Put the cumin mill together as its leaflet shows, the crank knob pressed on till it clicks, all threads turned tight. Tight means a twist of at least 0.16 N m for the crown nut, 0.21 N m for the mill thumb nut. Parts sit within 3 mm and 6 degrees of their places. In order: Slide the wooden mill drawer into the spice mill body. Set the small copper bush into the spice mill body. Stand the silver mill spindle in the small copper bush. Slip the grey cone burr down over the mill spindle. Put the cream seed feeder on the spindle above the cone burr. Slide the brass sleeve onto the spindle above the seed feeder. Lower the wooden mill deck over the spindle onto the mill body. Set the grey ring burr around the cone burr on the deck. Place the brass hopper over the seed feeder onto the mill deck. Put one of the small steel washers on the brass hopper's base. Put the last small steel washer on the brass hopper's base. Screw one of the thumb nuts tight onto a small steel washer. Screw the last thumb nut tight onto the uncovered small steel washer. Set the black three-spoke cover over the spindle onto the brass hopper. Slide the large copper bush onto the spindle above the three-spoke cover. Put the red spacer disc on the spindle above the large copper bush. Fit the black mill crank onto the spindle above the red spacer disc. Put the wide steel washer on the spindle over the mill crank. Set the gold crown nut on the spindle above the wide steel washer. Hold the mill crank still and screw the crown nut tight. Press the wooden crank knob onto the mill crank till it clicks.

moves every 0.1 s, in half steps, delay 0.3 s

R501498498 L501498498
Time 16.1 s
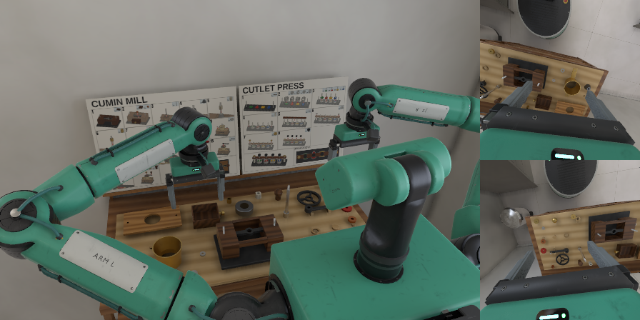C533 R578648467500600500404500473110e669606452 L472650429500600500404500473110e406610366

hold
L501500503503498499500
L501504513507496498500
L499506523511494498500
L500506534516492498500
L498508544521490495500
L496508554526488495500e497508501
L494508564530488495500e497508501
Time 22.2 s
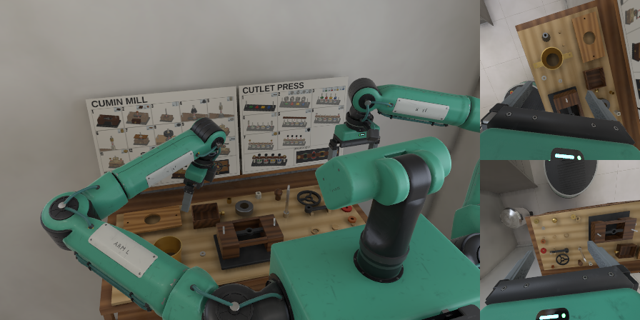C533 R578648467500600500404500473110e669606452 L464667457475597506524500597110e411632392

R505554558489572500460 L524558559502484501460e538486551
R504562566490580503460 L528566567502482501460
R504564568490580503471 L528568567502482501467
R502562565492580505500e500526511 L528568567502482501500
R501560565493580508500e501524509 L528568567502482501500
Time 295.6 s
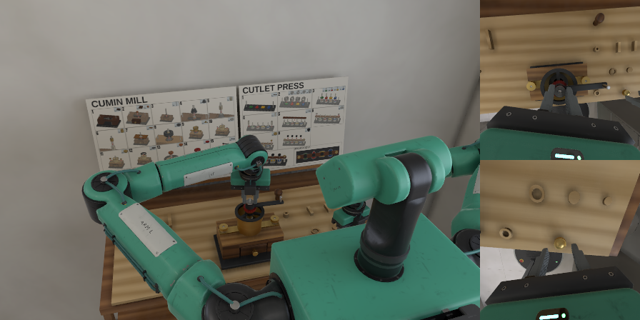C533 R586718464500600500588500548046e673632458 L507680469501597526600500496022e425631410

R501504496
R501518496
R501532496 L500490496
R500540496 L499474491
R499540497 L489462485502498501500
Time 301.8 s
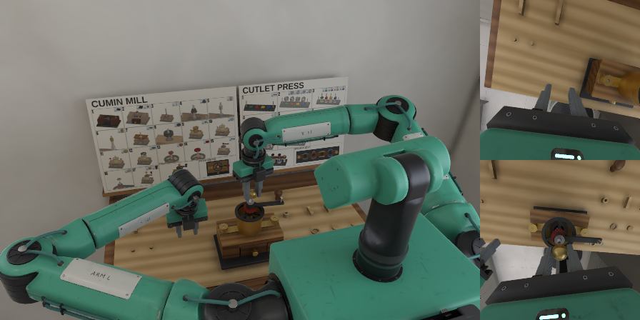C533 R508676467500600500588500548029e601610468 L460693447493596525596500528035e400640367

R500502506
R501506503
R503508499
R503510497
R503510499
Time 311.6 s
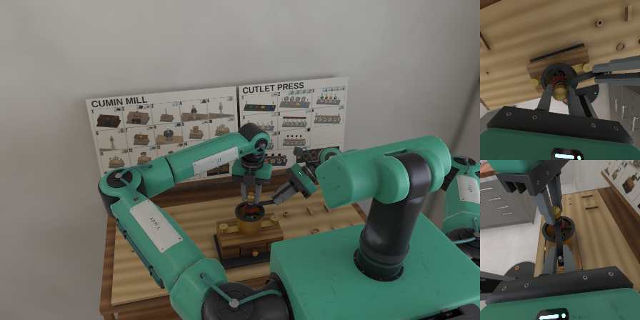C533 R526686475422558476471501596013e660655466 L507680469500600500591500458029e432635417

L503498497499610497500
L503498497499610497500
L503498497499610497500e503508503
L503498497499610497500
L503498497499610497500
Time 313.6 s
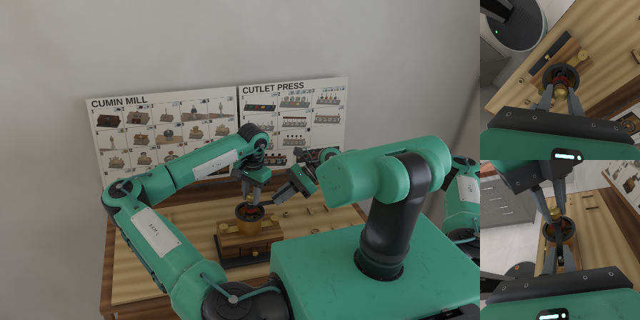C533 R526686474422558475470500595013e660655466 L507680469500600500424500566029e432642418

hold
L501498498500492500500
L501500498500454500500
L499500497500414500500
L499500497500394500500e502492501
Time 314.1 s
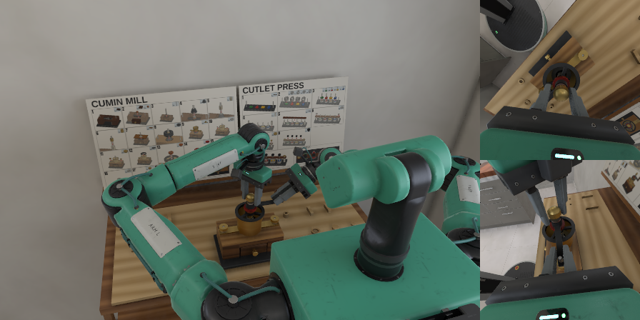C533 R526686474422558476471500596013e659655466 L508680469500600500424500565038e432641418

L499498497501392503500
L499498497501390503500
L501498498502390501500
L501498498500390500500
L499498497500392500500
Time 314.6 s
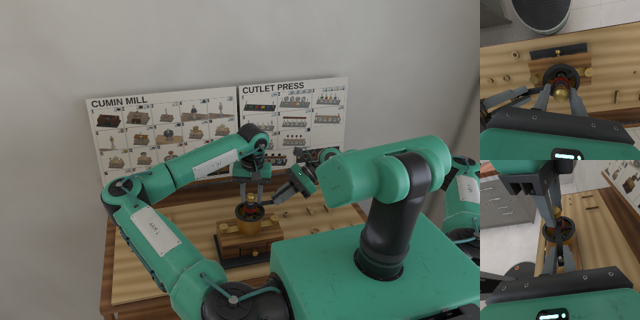C533 R526686474422558476470501596013e659655466 L507680469500600500401500490038e432640418

L499498497501390503500e502492501
L499498497501390503500
L501498496502390501500
L501498498502390501500e502490501
L499498497500390500500
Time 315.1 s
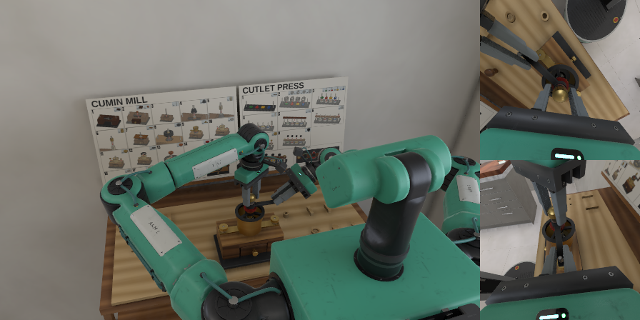C533 R526686474422558476470501596013e659655466 L507680469500600500456500410038e432638417

L499498497500390500500
L499500497501390503500
L499498497501388503500
L501498498501390503500e504488501
L501498498502390501500
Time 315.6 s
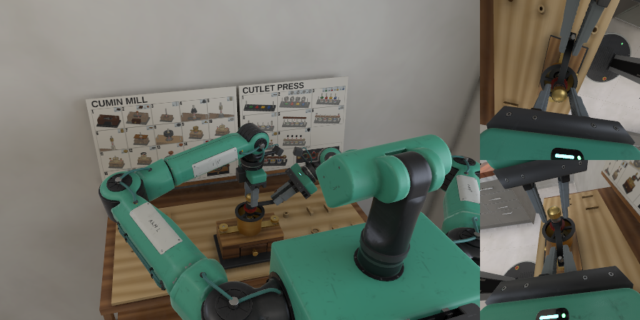C533 R526686474422558476470501596013e659655466 L507680469501600500552499415038e432636417

L501498496502390501500
L500498496500390500500
L499498497499390502500e501486498
L498498499499390502500
L501498498501392503500
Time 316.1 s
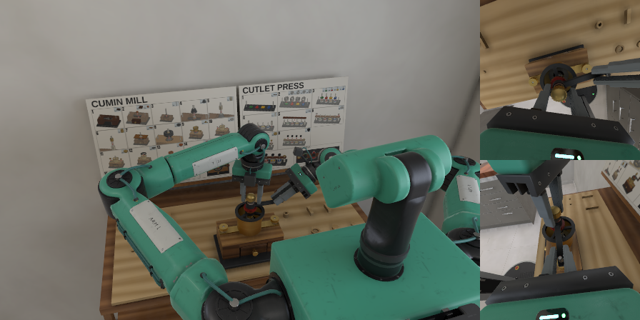C533 R526686474422558476470501596013e659655466 L508680469500600500600500500038e431633417

L501498498501390503500
L499498497502390501500
L499498497502390501500
L499498497499390502500
L501498496499398502500e503482499
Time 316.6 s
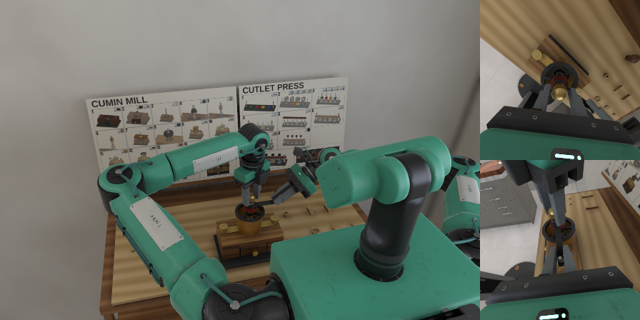C533 R526686474422558476470501596013e659655466 L508680469500600500562500579038e432630416

L501500498500436500500
L499498497500476500489
L499498497
hold
hold
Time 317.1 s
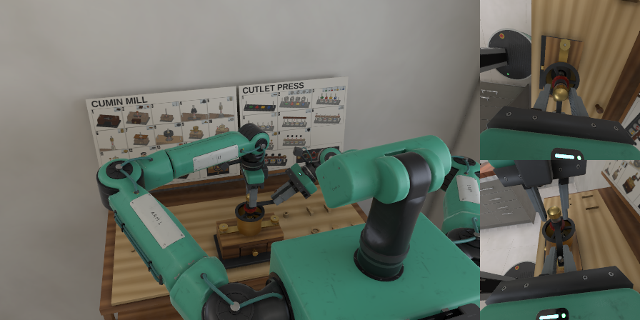C533 R526686474422558476470501596013e659655466 L508680469500600500478500597037e432626415

L501498496500508500496
L500498496500546500500
L499498497501586498500
L499498497501606498500
L501498498501608498500
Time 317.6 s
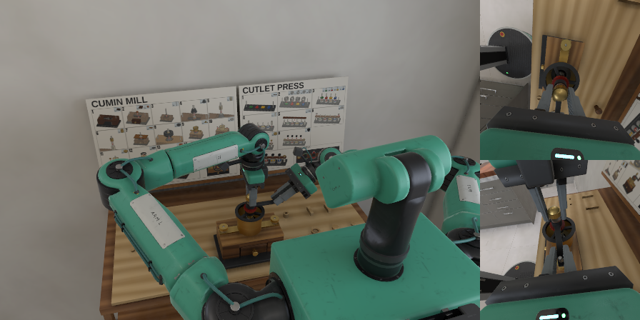C533 R526686474422558475470501595013e659655466 L508680469500600500483500598029e432626416

L501498498501610498500
L501498498501610498500
L501498498501610498500
L501498498501610498500
L501498498499610497500e501508503
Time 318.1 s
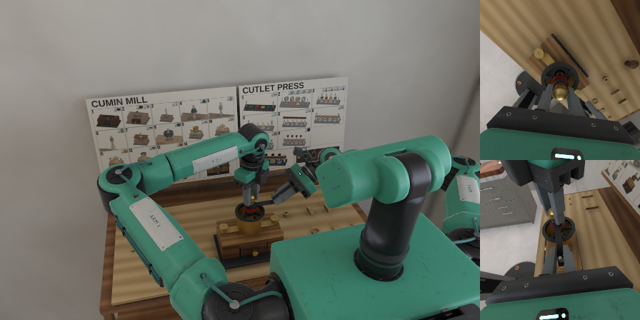C533 R526686475422558476471501596013e659655466 L507680469500600500578500563029e432631416

L501498498499610497500
L503498499499610497500
L503498497501610496500
L503498497500610496500
L503498497499610497500
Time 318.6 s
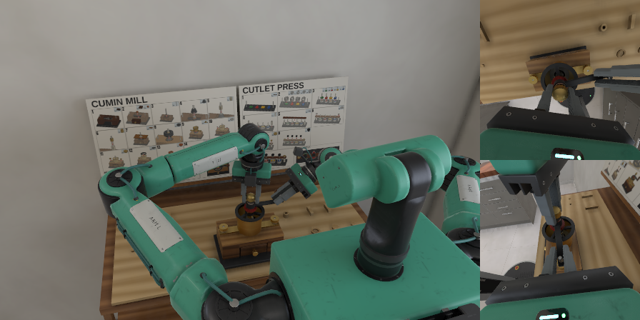C533 R526686475422558476471501596013e660655466 L507680469499600499597500477029e432633417

L503498497499610497500
L503498497499610497500
L503498497499610497500e503508503
L503498497499612497500
L503496497499610497500
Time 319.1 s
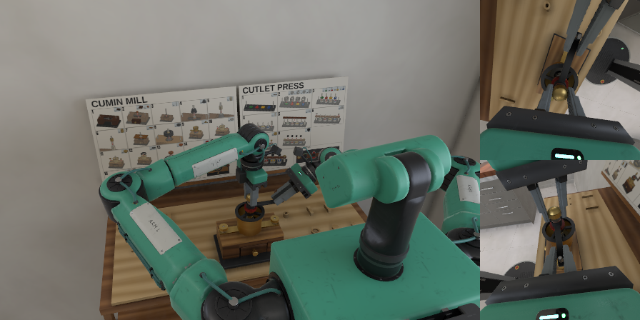C533 R526686475422558475470501595013e660655466 L507680469500600500523500403029e432637417

L503496497500610496500
L503496497500610496500
L503496497501610498500
L503496497501610498500e505502504
L503496497501612498500
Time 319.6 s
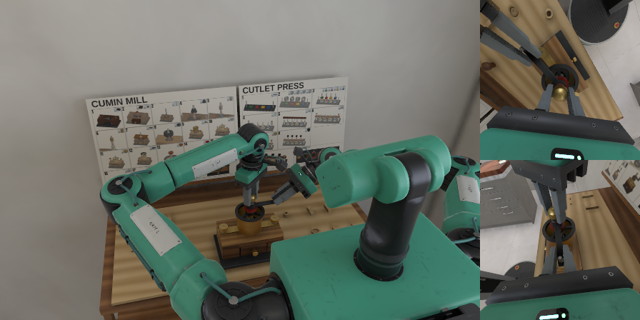C533 R526686474422558475470500595013e660655466 L507680469500600499430500429029e432639417

L501496496499610497500
L501496496499610497500
L501496496499610497500
L501496496501604498500
L501496496501566498500
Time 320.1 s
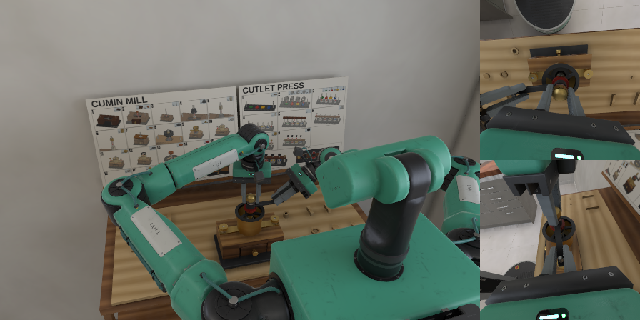C533 R526686474422558475470500595013e659655466 L507680469500600500402500522029e432641418

hold
hold
hold
L501496496500500500510
L501496496500500500509
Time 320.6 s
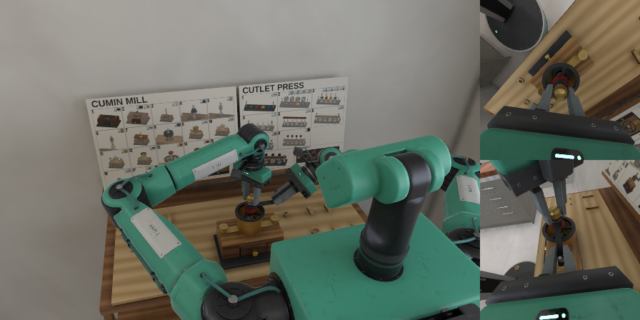C533 R526686474422558475470501595013e659655466 L507680469500600500424500565029e432642418

hold
hold
L499500497500476500500
L499502497500434500500
L499502497499402502500e500494500
L499500497499392502500
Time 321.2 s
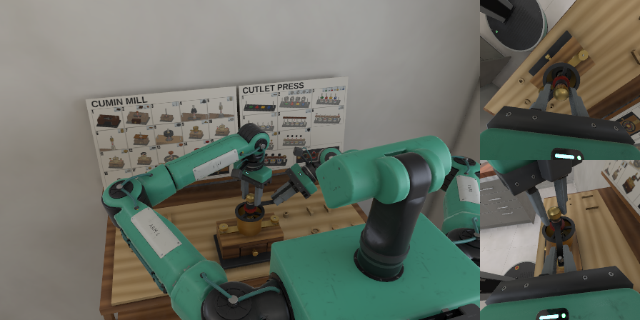C533 R526686474422558476471500596013e659655466 L508680469500600500423500564038e432642418

L501498498502390501500
L501498498502390501500
L499498497501390503500
L499498497499390502500e502492501
L501498498500390500500
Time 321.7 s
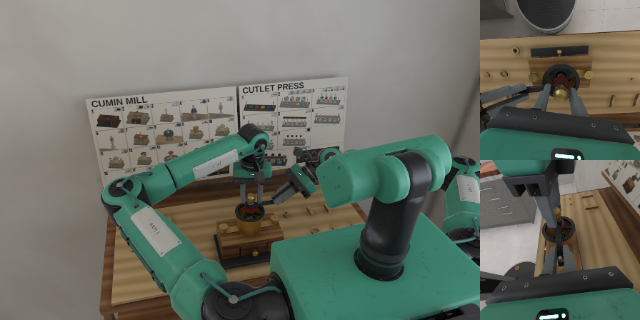C533 R526686474422558476470501596013e659655466 L508680469500600500401500490038e432641418

L501498498502390501500
L499498497501390503500
L499498497501390503500e502488501
L500498496502390501500
L501498496502390501500
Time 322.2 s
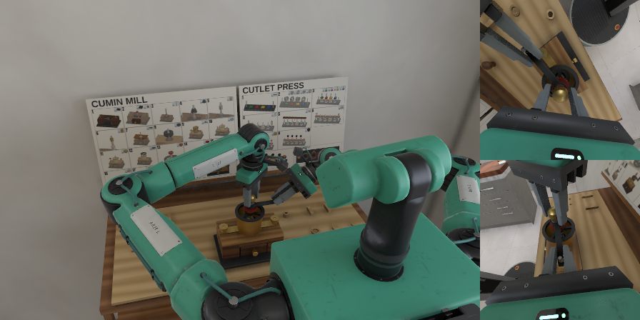C533 R526686474422558476470501596013e659655466 L508680469500600500465500406038e432638418

L499498497500390500500
L498498499500390500500
L499498497501392503500e501486498
L501498498501390503500
L501498496501390503500
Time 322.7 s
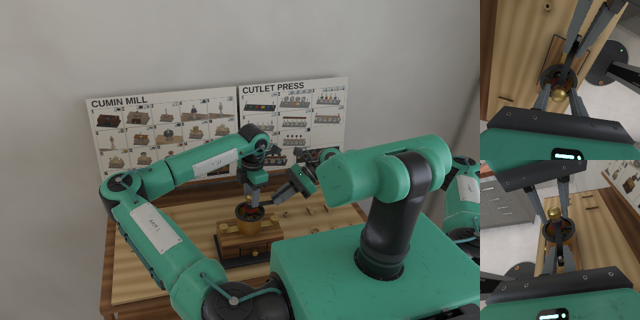C533 R526686474422558476470501596013e659655466 L508680469500600500553499415038e432636417

L499498497501390503500
L499498497502392501500
L501498498500392500500
L501498498500390500500
L501498498501390503500
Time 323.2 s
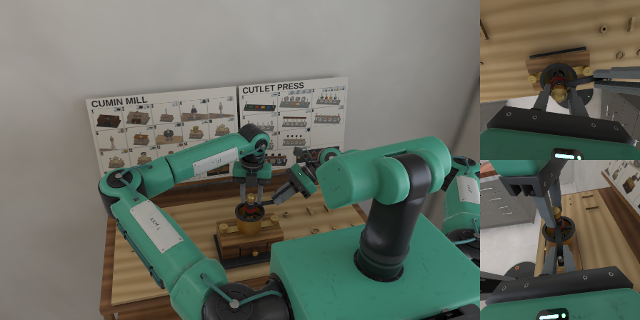C533 R526686474422558476470501596013e659655466 L507680469500600500600500500038e432633417

L499498497501390503500e501484498
L500498496499390502500
L499498497500390500500
L501498498502390501500
L499498497501414503500
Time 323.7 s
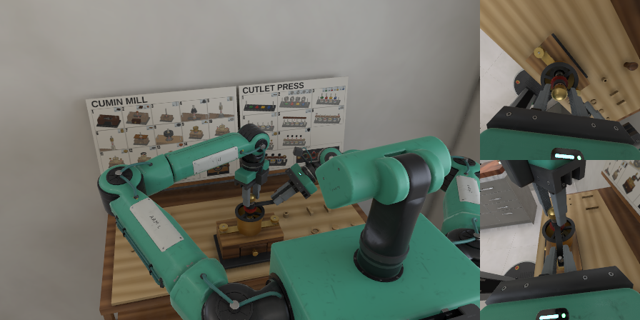C533 R526686474422558476470501596013e659655466 L507680469500600500545500589038e432629416

L499500497499456502500
L501500498500488500488
hold
hold
hold
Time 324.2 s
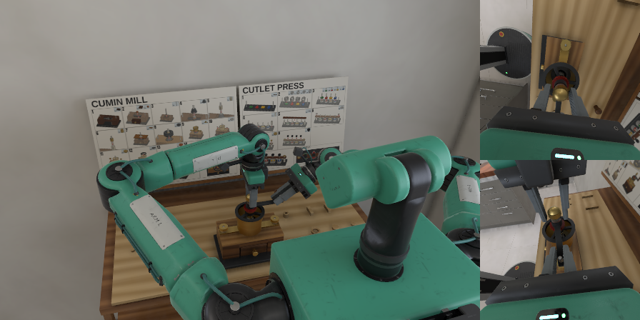C533 R526686474422558476470501596013e659655466 L507680469500600500477500597038e432628416

L500498496500524500500
L499498497498568499496
L499498497499600497500
L499498497501608498500e501508503
L501498498501608498500
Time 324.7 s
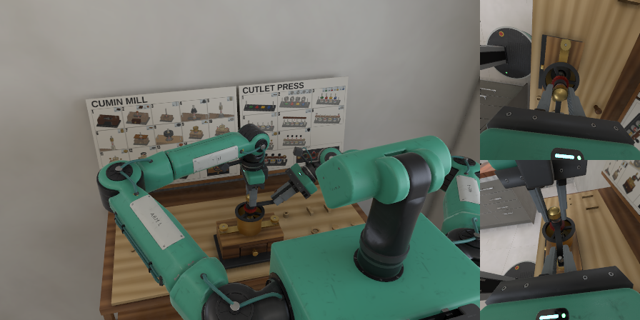C533 R526686474422558475470501595013e659655466 L508680469500600500483500599030e432628416

L501498498501610498500
L501498498501612498500
L501498498501612498500
L501498498501610498500
L501498498501610498500
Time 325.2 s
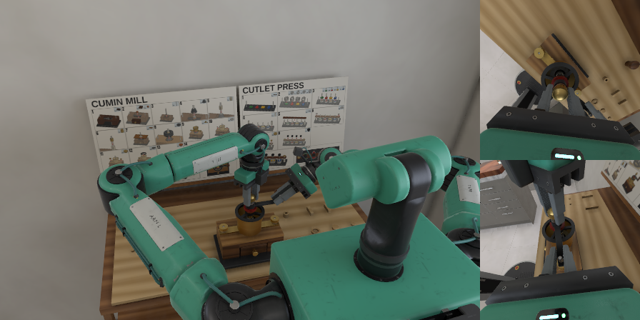C533 R526686475422558476471501596013e660655466 L507680469500600499571500571030e432631416

L501498498499610497500
L503498499499610497500
L503498499500610496500e503508503
L503498497500610496500
L503498497499610497500
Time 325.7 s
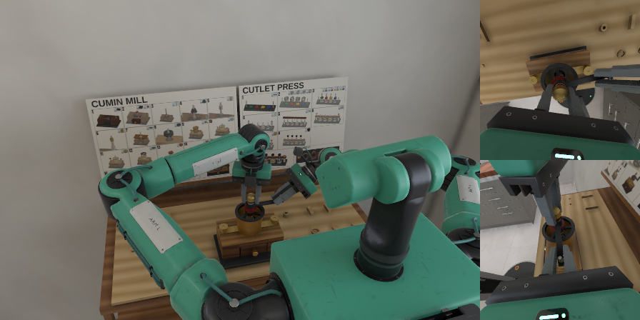C533 R526686475422558476471501596013e660655466 L507680469499600500597501477029e432634417

L503496497499610497500
L503496497499610497500
L503496497500610496500
L503496497500610496500
L503496497501610498500e503506503
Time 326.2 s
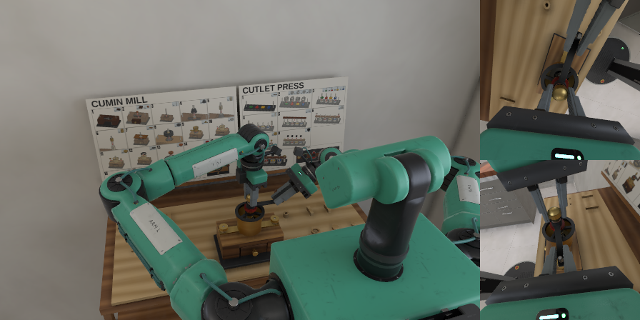C533 R526686475422558475470501596013e660655466 L507680469500600499523500403030e432637417

L503496497501610498500
L503496497499610497500
L503496497499610497500
L503496497501610498500
L503496497501612498500
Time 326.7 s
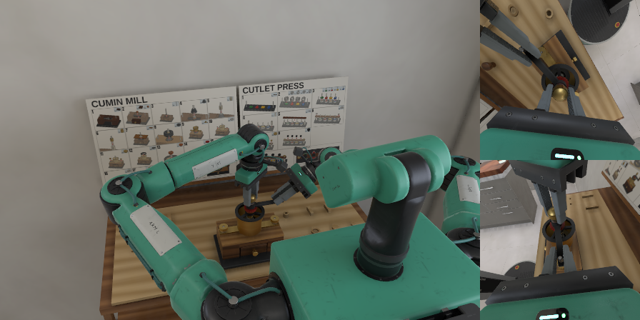C533 R526686474422558475470500595013e660655466 L507680469500600500430500429030e432640418

L501496496499610497500e500500500
L501496496499612497500
L501496496499610497500
L501496496501586498500
L501496496501544498500
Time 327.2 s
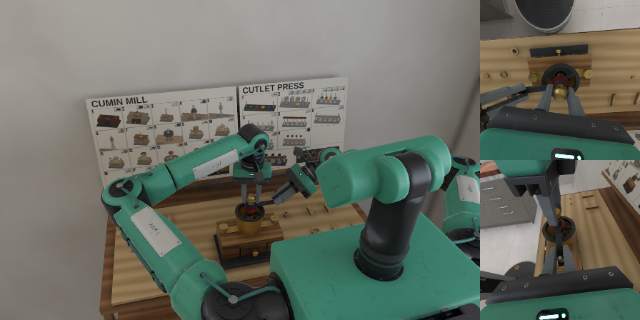C533 R526686474422558475470500595013e659655466 L507680469500600500402500522030e432641418

hold
hold
L501496496500500500510
L501496496500500500508
hold
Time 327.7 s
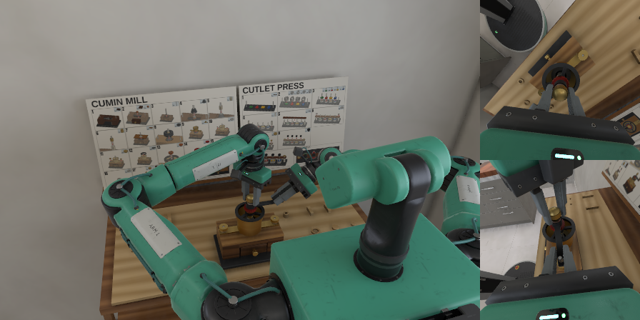C533 R526686474422558475470501595013e659655466 L507680469500600500425500566030e432642418

hold
L499500497500492500500
L499500497500454500500
L499500497500414500500
L499500497502394501500
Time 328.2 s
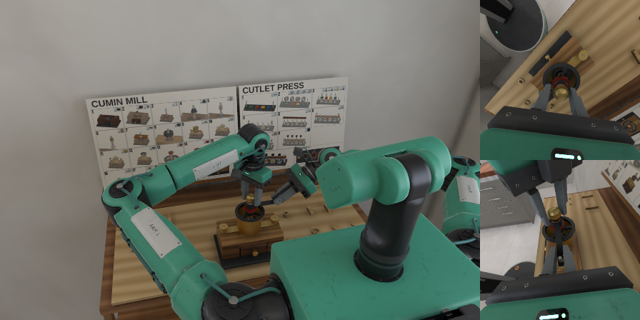C533 R526686474422558476471500596013e659655466 L508680469500600500425500566038e432641418

L501500498501392503500
L501498498499390502500
L501498498500390500500e502488501
L499498497502390501500
L499498497501390503500
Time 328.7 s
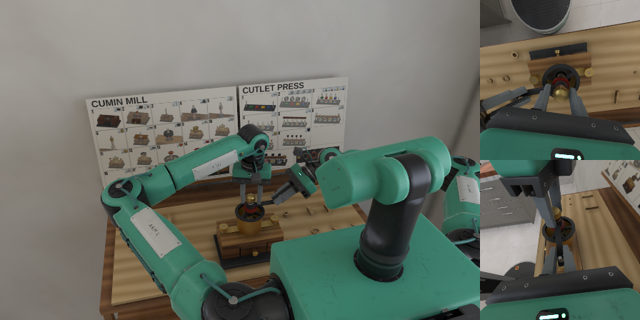C533 R526686474422558476470501596013e659655466 L507680469500600500400500499038e432641418

L499498497499390502500
L501498498500390500500
L499498497502390501500
L499498497501392503500
L499498497501390503500
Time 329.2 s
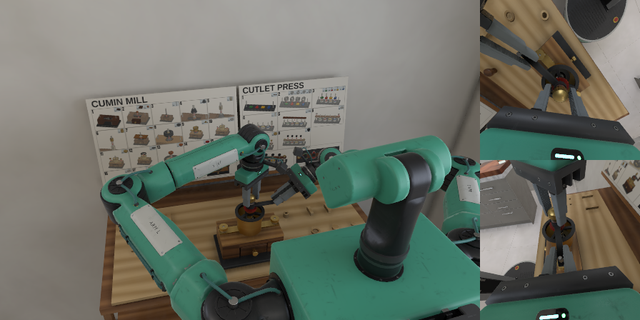C533 R526686474422558476470500596013e659655466 L507680469500600499447499415038e432639418

L501498496502390501500
L501498498502390501500e499486497
L499498497501390503500
L499498497501390503500
L501498496500390500500
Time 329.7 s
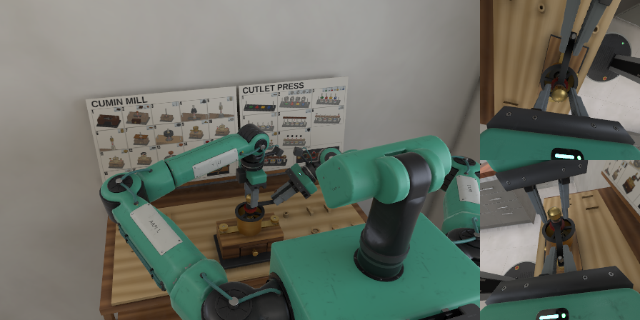C533 R526686474422558476470501596013e659655466 L508680469500600500553500415038e432636417

L501498498500390500500
L499498497501390503500
L499498497501390503500
L499498497501392503500
L499500497502390501500
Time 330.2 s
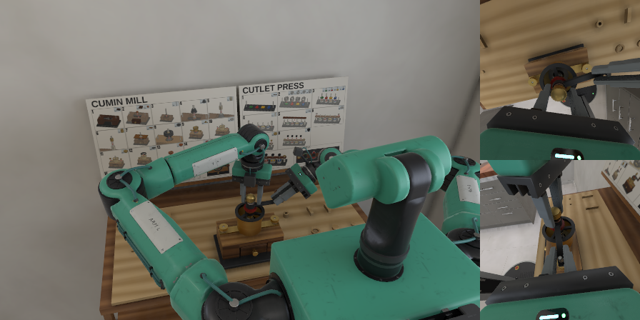C533 R526686474422558476470501596013e659655466 L508680469501600499599499489038e432634417

L501500498502390501500e501486498
L501498498499390502500
L501496498499390502500
L499498497500390500500
L499498497502398501500
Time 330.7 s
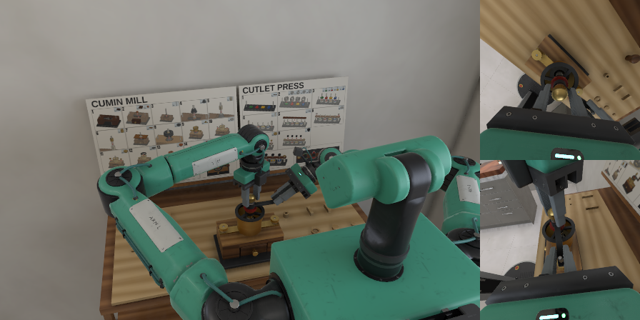C533 R526686474422558476470501596013e659655466 L507681469500600500554500584038e432630416

L499498497501436503500
L501498496499474502489
hold
hold
hold
